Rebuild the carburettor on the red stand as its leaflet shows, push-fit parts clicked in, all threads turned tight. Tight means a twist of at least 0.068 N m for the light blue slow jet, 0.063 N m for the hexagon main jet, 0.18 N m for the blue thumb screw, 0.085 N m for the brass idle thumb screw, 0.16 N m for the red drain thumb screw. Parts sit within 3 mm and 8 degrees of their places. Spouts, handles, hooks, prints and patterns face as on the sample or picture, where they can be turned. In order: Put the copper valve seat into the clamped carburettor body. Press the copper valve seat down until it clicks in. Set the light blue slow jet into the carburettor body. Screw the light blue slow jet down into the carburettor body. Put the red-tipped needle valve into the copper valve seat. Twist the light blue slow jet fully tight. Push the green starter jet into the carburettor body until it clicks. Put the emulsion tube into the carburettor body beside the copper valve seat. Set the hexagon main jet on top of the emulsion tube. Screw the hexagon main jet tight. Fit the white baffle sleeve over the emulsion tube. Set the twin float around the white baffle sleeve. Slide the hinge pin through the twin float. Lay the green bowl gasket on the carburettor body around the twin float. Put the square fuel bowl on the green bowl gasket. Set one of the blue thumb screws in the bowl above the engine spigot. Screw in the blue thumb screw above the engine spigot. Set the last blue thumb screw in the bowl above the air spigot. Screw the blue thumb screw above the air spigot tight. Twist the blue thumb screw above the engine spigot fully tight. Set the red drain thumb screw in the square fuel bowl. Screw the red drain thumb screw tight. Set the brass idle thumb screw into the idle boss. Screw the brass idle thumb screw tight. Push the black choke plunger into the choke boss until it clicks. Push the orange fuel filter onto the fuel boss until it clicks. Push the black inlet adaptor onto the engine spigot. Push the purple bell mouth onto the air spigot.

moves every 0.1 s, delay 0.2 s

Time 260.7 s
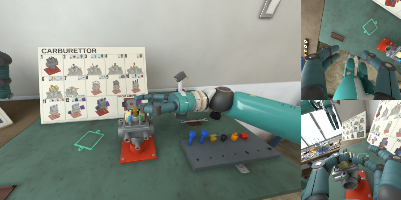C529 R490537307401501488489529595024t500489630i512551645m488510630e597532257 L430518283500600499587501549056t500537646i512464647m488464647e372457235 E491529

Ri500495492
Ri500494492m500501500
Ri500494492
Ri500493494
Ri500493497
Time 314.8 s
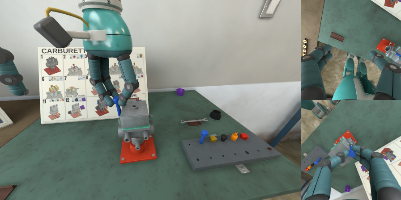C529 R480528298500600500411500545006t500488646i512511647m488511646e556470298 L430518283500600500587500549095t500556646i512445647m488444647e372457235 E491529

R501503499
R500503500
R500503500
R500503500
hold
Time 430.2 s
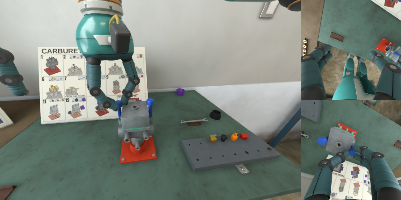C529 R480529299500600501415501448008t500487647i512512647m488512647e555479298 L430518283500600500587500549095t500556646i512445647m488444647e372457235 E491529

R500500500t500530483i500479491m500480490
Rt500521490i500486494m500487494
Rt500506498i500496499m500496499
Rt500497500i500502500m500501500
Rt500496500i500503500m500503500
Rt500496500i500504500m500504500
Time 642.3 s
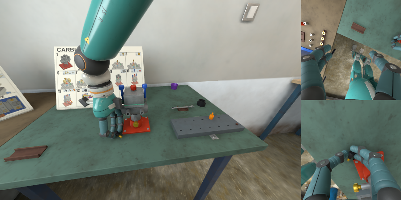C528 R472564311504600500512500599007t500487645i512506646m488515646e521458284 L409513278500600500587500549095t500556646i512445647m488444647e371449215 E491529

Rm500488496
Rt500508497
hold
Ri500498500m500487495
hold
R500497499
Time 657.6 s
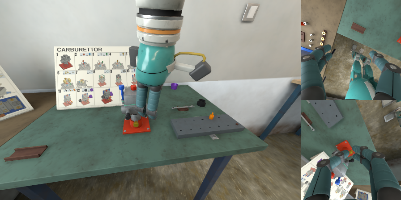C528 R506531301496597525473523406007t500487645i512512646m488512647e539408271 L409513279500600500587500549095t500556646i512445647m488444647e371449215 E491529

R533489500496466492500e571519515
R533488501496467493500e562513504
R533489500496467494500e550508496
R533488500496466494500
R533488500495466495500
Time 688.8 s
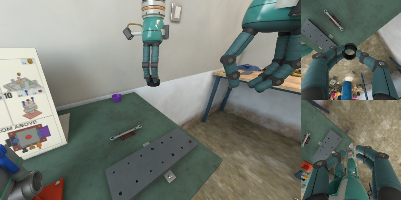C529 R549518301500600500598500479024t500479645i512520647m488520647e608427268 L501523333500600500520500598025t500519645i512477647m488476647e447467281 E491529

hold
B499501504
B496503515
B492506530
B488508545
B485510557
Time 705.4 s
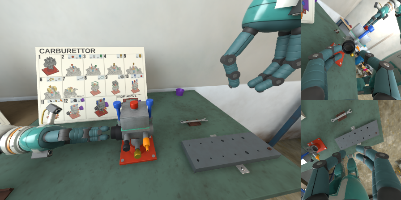C529 R551518300500600500598500480024t500479645i512520647m488520647e611426268 L468550294599506515515426434044t500531646i512470647m488470647e401538213 E491529

L481478493477494524500
L482478494477493524500
L482478493478491524500
L481478493479488524500
L481479493480487524500
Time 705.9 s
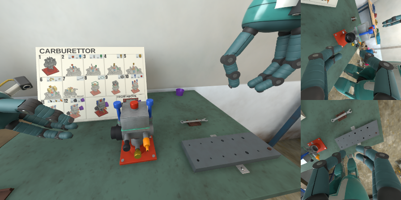C529 R551518300500600500598500480024t500479645i512520647m488520647e611426268 L455539290585552513553421468044t500531646i512470647m488470647e378513213 E491529

L482479493482486524500
L482479493484484525500
L482480493485482525500
L482480494487481526500
L482481494489481526500
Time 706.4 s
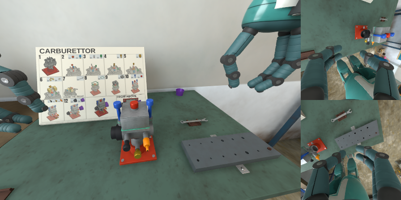C529 R551518300500600500598500480024t500479645i512520647m488520647e611426268 L443527286544589508588455515044t500531646i512470647m488470647e370482224 E491529

L485483494491483523500
L488486495493486519500
L490489497496489515500
L493493497498492510500
L496496498499496506500
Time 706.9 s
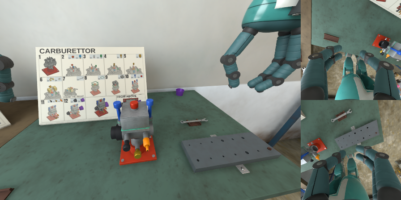C529 R551518300500600500598500480024t500479645i512520647m488520647e611426268 L434519283507600501590493543044t500531646i512470647m488470647e373474234 E491529

hold
L501500500500500500500
hold
hold
B503496509
B507491525
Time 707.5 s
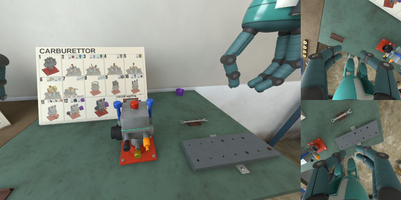C529 R551518300500600500598500480024t500479645i512520647m488520647e611426268 L433517282500600500588500548044t500531646i512470647m488470647e375472237 E491529

B513485542
B517480555
B520477563
L500500501 B520477566
B520478564
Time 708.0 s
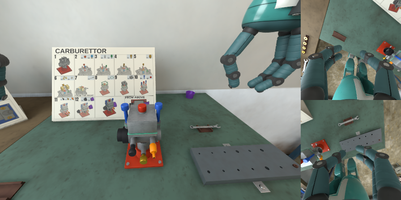C528 R549514303500600500598500481024t500479645i512520647m488520647e609422272 L430514284500600501587500549044t500531646i512470647m488470647e373468238 E491529

B517481555
B513486542
B507491526
hold
hold
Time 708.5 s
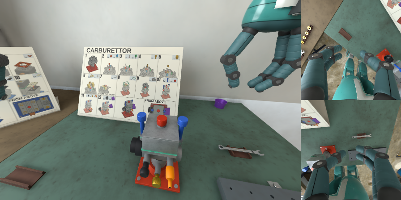C529 R549516302500600500598500481024t500479645i512520647m488520647e609425270 L431516283500600500587500549044t500531646i512470647m488470647e373470237 E491529

hold
hold
hold
hold
hold
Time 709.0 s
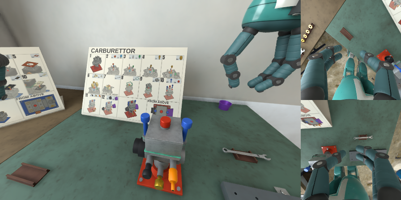C529 R550516301500600500598500479024t500479645i512520647m488520647e610425269 L431516284500600500588500548044t500531646i512470647m488470647e373470238 E491529

R512510516500521500500t500498500i500502500m500501500e504509503
R524520532500543500500t500490500i500510500m500510500e505517507
R529525538500551500500t500482500i500518500m500518500
R529524539500552500500t500481500i500519500m500519500e502517509
R528523538500550500500i500514500e501518510
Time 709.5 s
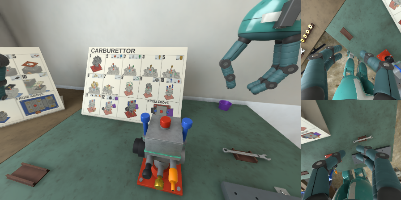C529 R555520308500600500587500451028t500476646i512522647m488522647e611428270 L431516283500600500588500548044t500531646i512470647m488470647e373470239 E491529

R529524538500551500500
R529524538500552500500m500503500
R528523538501551499500
R528523538501550499500
R529524538501551500500
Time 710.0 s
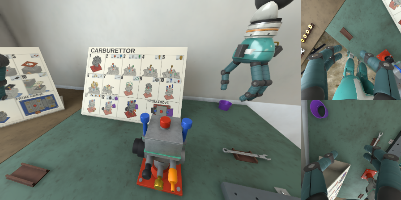C529 R570533328500600499508499400065t500458646i512541647m488540647e610438276 L431516283500600500588500548044t500531646i512470647m488470647e373470238 E491529

R529523538501551500500
R528523538500550500500e480526520
R525520533501543500500
R521518528501536499500
R513516517501522499500
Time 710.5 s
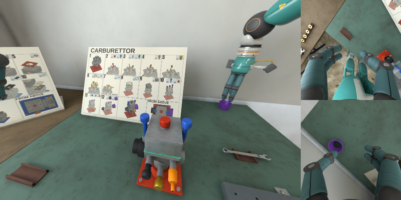C529 R585546349500600499424499435066t500458646i512541647m488541647e602450286 L431516283500600501588500548044t500531646i512470647m488470647e373470238 E491529

R505516508501510500500
R502510502501503500500
hold
hold
hold
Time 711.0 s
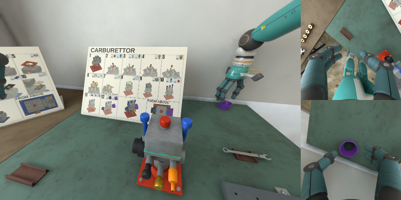C529 R591554357500600500405500468066t500458646i512541647m488541647e596461291 L431515283500600500588500548044t500531646i512470647m488470647e373470238 E491529

hold
R502505503
R504510505
R503513503
R502512501
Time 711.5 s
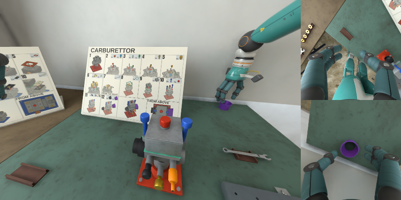C529 R592556358500600500405500467066t500458646i512541647m488541647e596462291 L431516283500600500588500548044t500531646i512470647m488470647e373470238 E491529

R500512501
R500512500
R500509500
R500506500
R500503500
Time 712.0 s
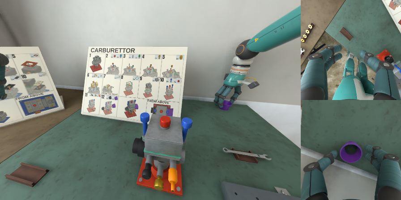C529 R593563358500600500405500467066t500458646i512541647m488541647e594468292 L431516283500600500588500548044t500531646i512470647m488470647e373470238 E491529

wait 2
Rt500504500i500496500m500496500
Rt500505500i500495500m500495500
Rt500505500
Rt500505500i500495500m500495500
Rt500505500i500495500m500495500
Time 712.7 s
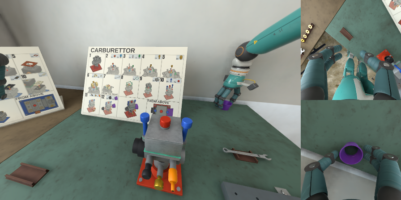C529 R593564358500600500405500467059t500461646i512538647m488538647e594469292 L431516283500600500588500548044t500531646i512470647m488470647e373470238 E491529

Rt500505500i500495500m500495500
Rt500505500i500495500m500495500
Rt500505500i500495500m500494500
Rt500505500i500495500m500494500
Rt500505500i500495500m500494500
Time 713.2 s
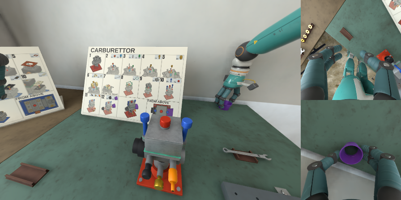C529 R593564358500600500405500467046t500468646i512532647m488531647e594469292 L431516283500600500588500548044t500531646i512470647m488470647e373470238 E491529

Rt500502500i500499500m500498500
Rt500510497i500493498m500493498
Rt500518494i500487496m500487496
Rt500523492i500483495m500482494
R500499500
R500494500t500522493i500483496m500482495
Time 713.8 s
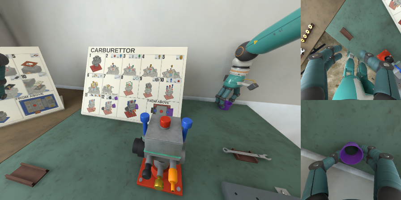C529 R593564358500600500405500467040t500471645i512528646m488528647e594469292 L431516283500600500588500548044t500531646i512470647m488470647e373470238 E491529

R500488500
R500482499
R499478496
R497474484
R494472470e527461480
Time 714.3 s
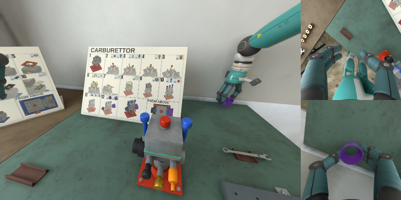C529 R593558358500600500405500468039t500472645i512528647m488527647e595465291 L431516283500600500588500548044t500531646i512470647m488470647e373470238 E491529

R492472459e533463473
R490473454e534468469
R489476451498500501500e532476468
R489475453e530482467
R490474453
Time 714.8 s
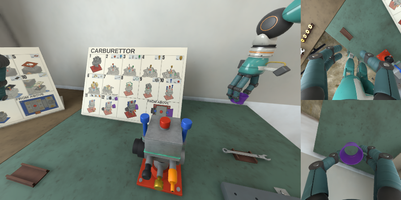C529 R588542337500600500405500468039t500472645i512528647m488527647e613445277 L431516283500600500588500548044t500531646i512470647m488470647e373471238 E491529

R490476453499500500500
R490475454
R490475454
R491478459
R492481465
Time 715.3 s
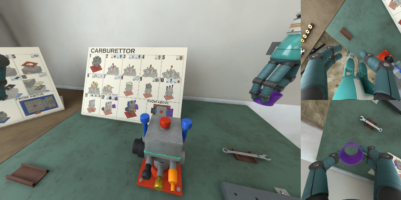C529 R584528312500600501405501468039t500472645i512528647m488527647e626438258 L431516283500600500588500548044t500531646i512470647m488470647e373470238 E491529

R495486474
R496490482
R498495491
hold
R500500500
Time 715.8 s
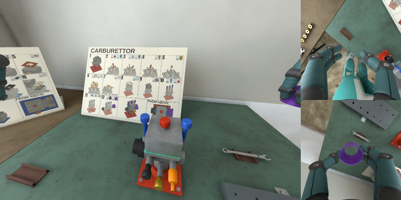C529 R581521299500600500405500468039t500472645i512528647m488527647e631438248 L431516283500600500588500548044t500531646i512470647m488470647e373470238 E491529

hold
B500501499
B497503491
B493509475
B488515458
B484520445
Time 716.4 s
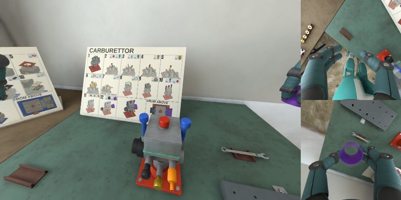C529 R582521298500600500405500469039t500472645i512528647m488527647e631438248 L432516284500600500588500547044t500531646i512470647m488470647e373470238 E491529

B482523437
B482524433
B483523436
B485520444
B488516456
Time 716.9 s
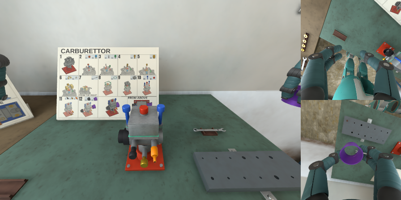C529 R580522296500600500405500469039t500472645i512528647m488527647e629440249 L430517283500600500589500546044t500531646i512470647m488470647e371472237 E491529

B492510473
hold
hold
hold
hold
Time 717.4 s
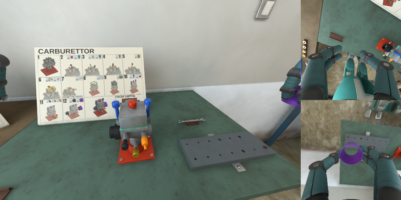C529 R580523299500600500406500467039t500472645i512528647m488527647e630441249 L430518282500600500587500549044t500531646i512470647m488470647e372473237 E491529

hold
hold
hold
R499501501500498501500
R495502501500489505500
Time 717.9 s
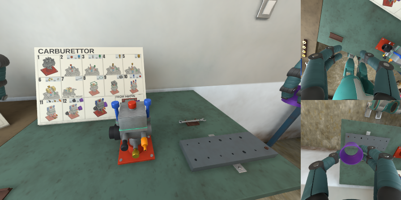C529 R582523298500600500405500467039t500472645i512528647m488527647e633440248 L433518283500600500588500548044t500531646i512470647m488470647e375472237 E491529

R490504501500479509500
R488506502500474511500
R487506502501473511500
R487506502503474511500
R487506502504474512500
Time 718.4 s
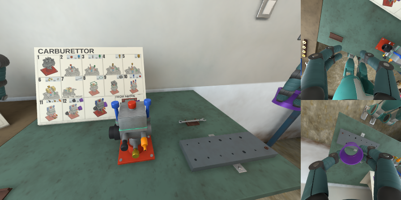C529 R577525299485599497424487436039t500472645i512528647m488527647e633441248 L433518283500600500588500548044t500531646i512470647m488470647e375472237 E491529

R487506502505474512500
R487506502506474512500
R487506502507475512500
R487506502508475512500
R487506502509475513500
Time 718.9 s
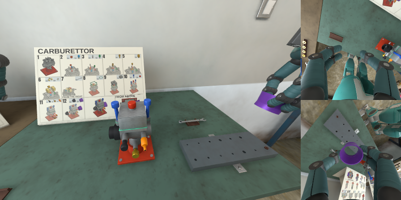C529 R570528300468594494462481409039t500472645i512528647m488527647e633443249 L433518283500600500588500548044t500531646i512470647m488470647e375472237 E491529

R487506502510476513500
R488506502512477513500e498503506
R487507502512477513500e497505507
R487506502513477513500e498508508
R487507502514478513500
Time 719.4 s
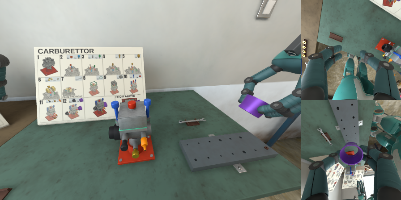C529 R562531301449585492508495400039t500472645i512528647m488527647e633446252 L433518283500600500588500548044t500531646i512470647m488470647e375472237 E491529

R487507502515478513500
R488506502516479513500
R487507501517480514500
R487507502518481514500
R487507502518482514500
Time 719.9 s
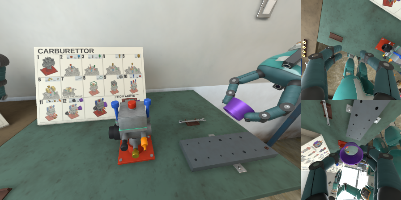C529 R554535302431571489546531417039t500472645i512528647m488527647e632453257 L433517283500600500588500548044t500531646i512470647m488470647e375472237 E491529

R487506502519483514500
R486507501520483514500
R487507502520484514500
R487507502520485514500
R487507502521486514500
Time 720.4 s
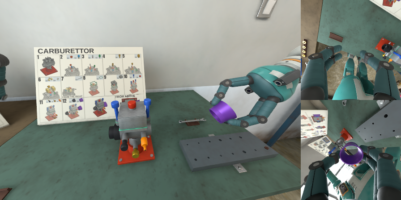C529 R547538303419557487554565447039t500472645i512528647m488527647e632460260 L433518283500600500588500548044t500531646i512470647m488470647e375472237 E491529

R487507502522487515500
R486507501523488515500
R486508501523490514500
R486508501523491515500e495526504
R486507502523492515500
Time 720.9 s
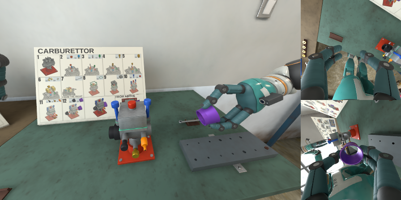C529 R539541304409538485540591492039t500472645i512528647m488527647e630474263 L433518283500600500588500548044t500531646i512470647m488470647e375472237 E491529

R486507502524492514500
R486507502525493514500
R486507501524495515500
R486507501524496515500
R486508501524497515500
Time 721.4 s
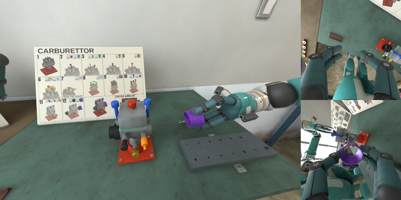C529 R532544304403518485511592537039t500472645i512528647m488527647e627489264 L433517283500600500588500548044t500531646i512470647m488470647e375472237 E491529

R484509501521498513500e485538494
R483511500517499510500e484539491
R483511499511500506500e485532492
R485511498e488522495
R491506499e493512497
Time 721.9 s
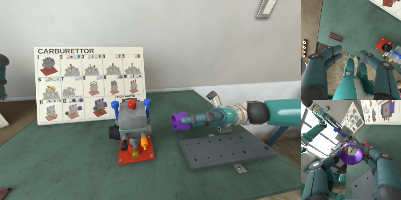C529 R522550305401500484489571569039t500472645i512528647m488527647e618512261 L433518282500600500588500548044t500531646i512470647m488470647e375472237 E491529

hold
R500500500
hold
hold
R494500498
R487500497e494510497
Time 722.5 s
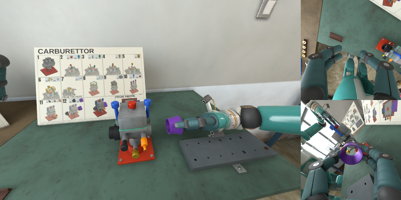C529 R520551304401500485489571570039t500472645i512528647m488527647e617515260 L433518283500600500588500548044t500531646i512470647m488470647e375472237 E491529

R485500497i500482495e492513496
R486500497e493510498
R488500498e494508499
R490500499e495507499
R492500499
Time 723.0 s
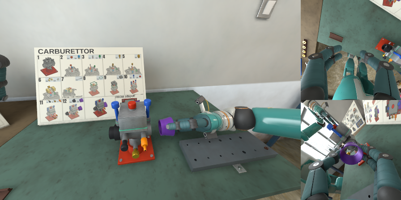C529 R514551303401500485489571570039t500472645i512528646m488527647e614519259 L433518283500600500588500548044t500531646i512470647m488470647e375472237 E491529

R494499499
R496500499
hold
hold
hold
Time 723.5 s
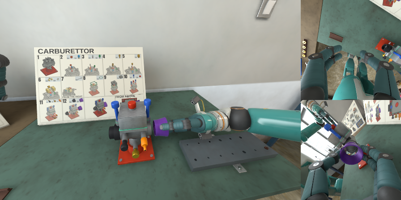C529 R510551302401500485489571570039t500472645i512528646m488527647e612521258 L433518283500600500588500548044t500531646i512470647m488470647e375472237 E491529

R500500500
R498500500
R497500500
R496500499
R496500499
R496500499
R496499499
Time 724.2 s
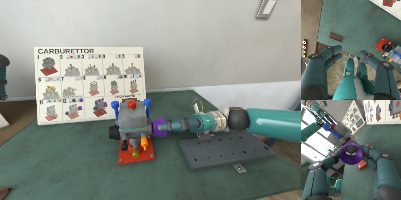C529 R509551302401500485489571570039t500472645i512528646m488527647e612522259 L433518283500600500588500548044t500531646i512470647m488470647e375472237 E491529

R496499499
R496500500
R496500500
R497500499
R497500499
